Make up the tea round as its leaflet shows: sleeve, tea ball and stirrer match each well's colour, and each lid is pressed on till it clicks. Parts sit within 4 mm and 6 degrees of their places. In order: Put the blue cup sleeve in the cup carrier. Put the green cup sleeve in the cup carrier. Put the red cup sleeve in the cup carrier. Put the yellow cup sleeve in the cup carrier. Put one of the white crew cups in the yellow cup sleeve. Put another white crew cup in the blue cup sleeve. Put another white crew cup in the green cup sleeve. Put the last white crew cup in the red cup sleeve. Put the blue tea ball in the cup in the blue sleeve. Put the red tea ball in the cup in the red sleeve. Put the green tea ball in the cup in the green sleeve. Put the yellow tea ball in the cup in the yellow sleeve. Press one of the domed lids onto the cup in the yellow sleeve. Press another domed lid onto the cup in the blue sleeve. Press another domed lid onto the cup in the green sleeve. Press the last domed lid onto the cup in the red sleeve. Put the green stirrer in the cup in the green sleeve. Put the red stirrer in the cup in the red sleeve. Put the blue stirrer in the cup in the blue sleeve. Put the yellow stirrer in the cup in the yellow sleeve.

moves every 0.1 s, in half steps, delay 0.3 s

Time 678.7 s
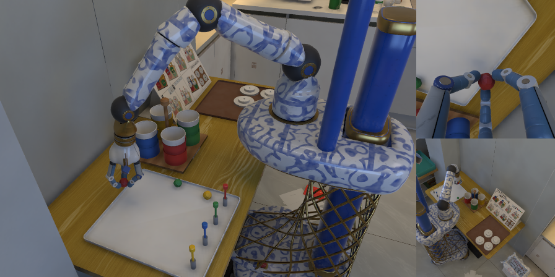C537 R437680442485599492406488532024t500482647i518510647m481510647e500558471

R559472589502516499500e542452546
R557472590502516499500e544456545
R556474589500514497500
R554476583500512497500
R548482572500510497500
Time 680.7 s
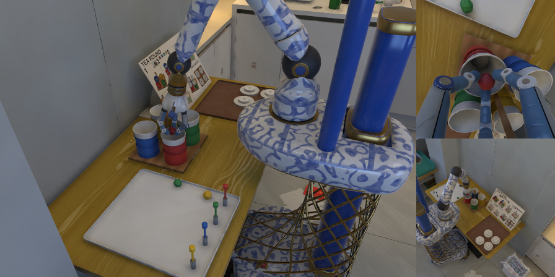C537 R468672491485599496418490556024t500482647i518510647m481511646e517540496

hold
hold
Rt500502499i497499499m504499499
Rt500499500i499500500m501500500
Ri501500500m499500500
Rt500498500i501501500m499501500
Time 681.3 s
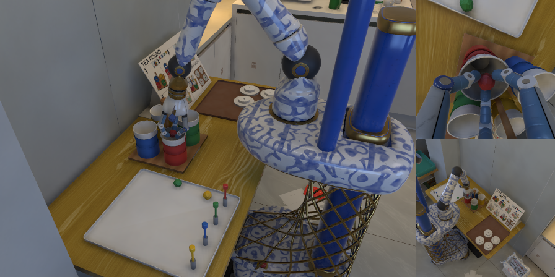C537 R468674491485599496418490556024t500482647i518510647m481511646e516541496

Rt500498500i502501500m498501500
Rt500497500i502502500m498502500
Rt500493500i504503500m495503500
Rm497502500
hold
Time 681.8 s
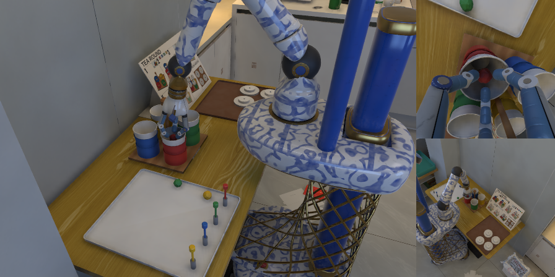C537 R468674491485599496418490556030t500479647i520511647m479512647e516541496

hold
R500490500
R500474500
R501464489500496500500
R503464469502488499500
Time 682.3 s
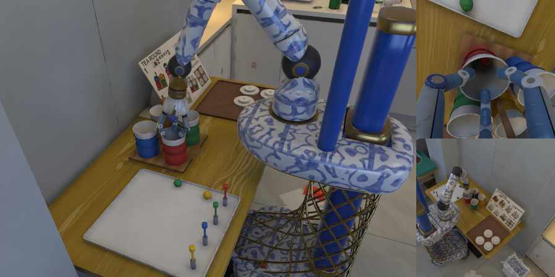C537 R468673491485599496418490556039t500473647i523514647m476514647e517540496

R507472448502478496500
R509486428502472493500
R509500418502468493500
R509510418504466492500
R508524427504466492500
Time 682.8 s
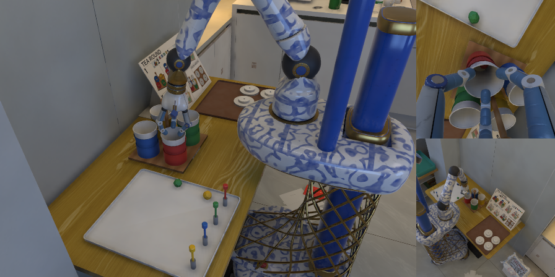C537 R470666481488599496410491543039t500473647i523514647m476514647e522536491

R507542435502466493500
R504558448503466495500
R503568462505466493500
R503570475505470496500
R501564489503474497500
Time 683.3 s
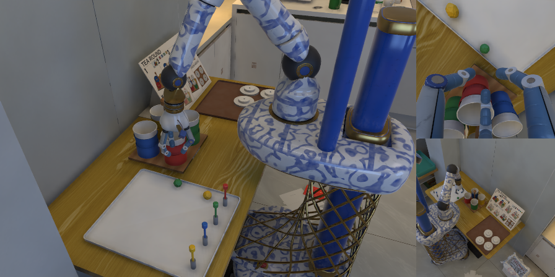C537 R472675462496600497401496512039t500473647i523514647m476514647e513542481

R501552494503480497500
R500542497502486499500
R500528497502492499500
R500512500
hold
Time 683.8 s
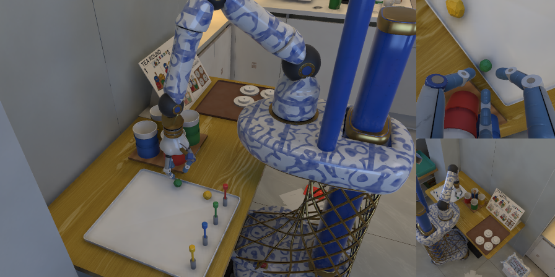C537 R472691458500600500400500490039t500472647i523514647m476514647e502554476

R500498500
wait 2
R498510491
R497522484
R500532487
R502538496
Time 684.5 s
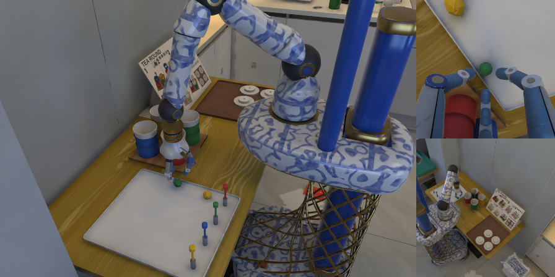C537 R472692458500600500401500489039t500472647i523514647m476514647e501556475

R501534502
R498526501
R500514500
hold
hold
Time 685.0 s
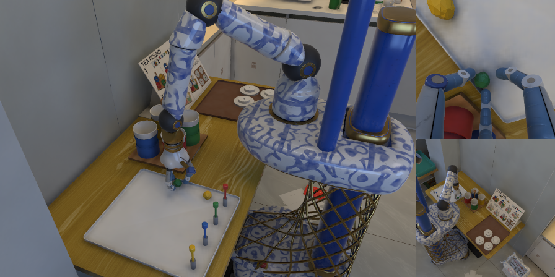C537 R472702456500600500401500489039t500472647i524514647m476514647e497563471

hold
Rt500505500i495497500m505497500
hold
Rt500505500i495497500m505497500
Rt500501500i495497500m501499500
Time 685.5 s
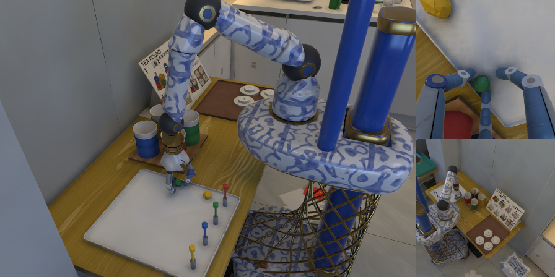C537 R472702456500600500401500489037t500474647i523513647m477513647e497563471

Ri495497499
Ri495497499
Ri495497499
Ri496497500
Ri496498500
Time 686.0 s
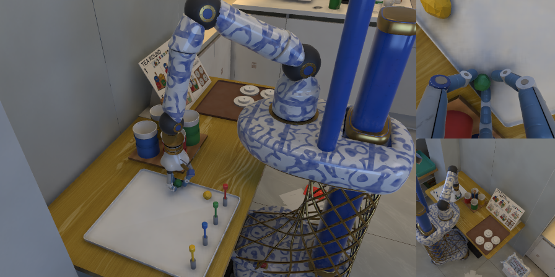C537 R472702456500600500401500489028t500476647i515509647m479512647e497563471

Ri496498500
Rt500503499i499499499m503498498
Rt500505498i496497497m507496497
R500492500i497498498
R500474500m505497498
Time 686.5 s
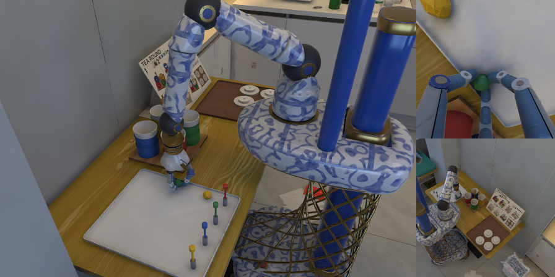C537 R472702456500600500401500489025t500476647i511507647m479512647e497563471

R501456502
R503444503
R506432508m505496498
R510420515500500500500i496498498
R517418527i495498498m506496498
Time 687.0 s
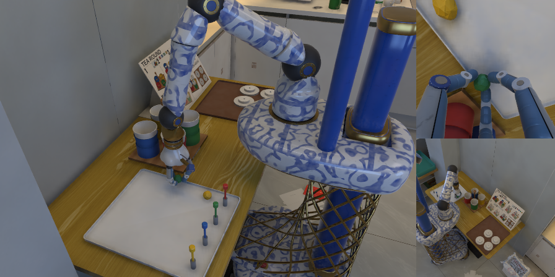C537 R472694456500600500401500489024t500477647i511506646m480512647e501557473

R527420543t500505498
R536432558
R545450572m506495497
R546466586
R541474593e546474558
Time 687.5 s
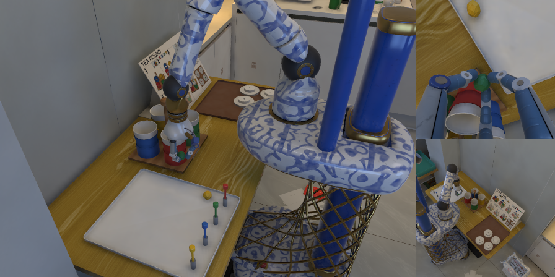C537 R478673466499600500401499489023t500477646i511506646m480512647e516540483

R531478596
R516478600
R502478601
R488480600
R478484594
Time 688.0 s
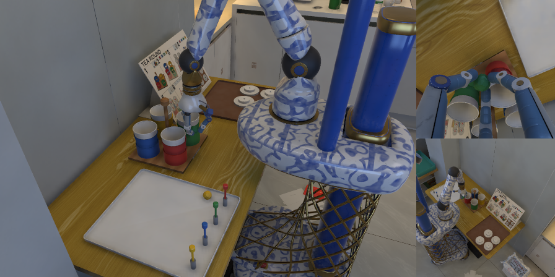C537 R487666490499600500401499488023t500477646i511506646m480512647e529533498

R475492587
R476504573
R481518559
R487530541
R493532521
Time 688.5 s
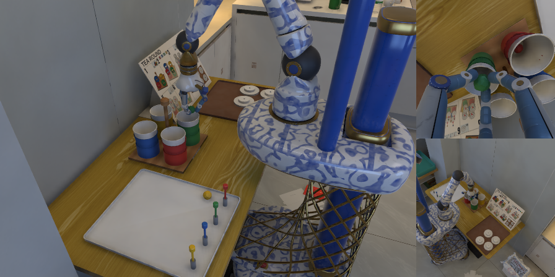C537 R482663514500600499401500488023t500477646i511506646m480512647e531535509

R498524507i495497497m506496498
R498512501
hold
Rt500504499i497498498m505496498
hold
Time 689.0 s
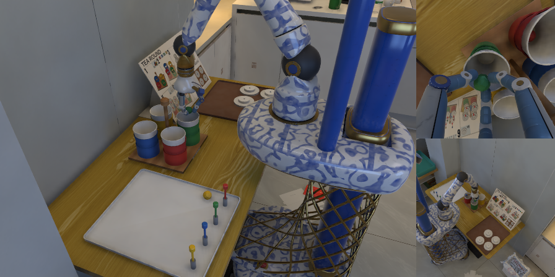C537 R480670520500600500401500489023t500477646i510506646m480512647e526540514

R499504498
R497512493t500504499
R497518493
R497520497
R499516498
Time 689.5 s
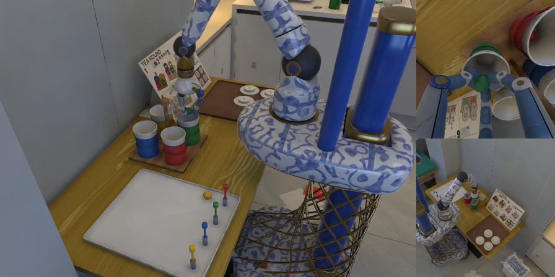C537 R479671519499600500401499489023t500477647i511506646m480512647e525540514

hold
hold
hold
Rt500502499i498499499m502498499
R500500500t500501500i499500500m501500500
Rt500499500i501500500m499500500
